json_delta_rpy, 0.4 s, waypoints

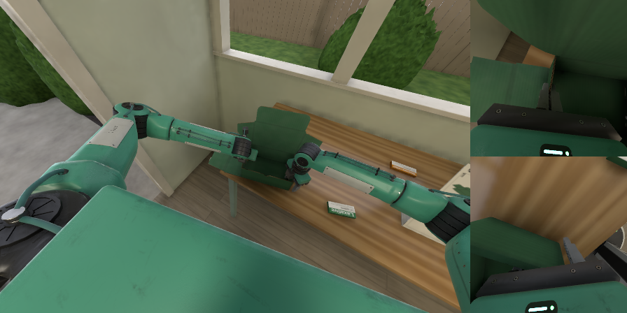R 540 -96 34, 0 0 -100, -82 -58 0, 61. L 601 140 59, 52 0 -86, 0 -100 0, 2. Base. Camera 125 26 684, 57 21 -79, 35 -94 0

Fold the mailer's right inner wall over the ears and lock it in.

{"right": {"position": {"x": -3.0, "y": 13.7, "z": -1.5}, "rotation": {"roll": -0.2, "pitch": -0.4, "yaw": -27.1}}, "left": {"position": {"x": -0.3, "y": 1.9, "z": -7.3}, "rotation": {"roll": -0.1, "pitch": 0.8, "yaw": 0.3}, "grip": 0.00}, "base": {"forward": 0.2, "left": -0.1, "turn_left": 0.0}}
